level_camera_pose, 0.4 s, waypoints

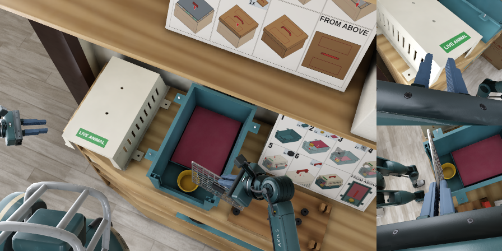R 101 1039 295, -54 78 33, 52 0 85, 5. L -509 1186 530, 85 46 26, 29 0 -96, 24. Base. Camera 2248, 0 91 41, 100 0 0
R525760324446578533552500585005 L373797383585546526529500404024 B500500500

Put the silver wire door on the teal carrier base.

R497765331441577526540500592000
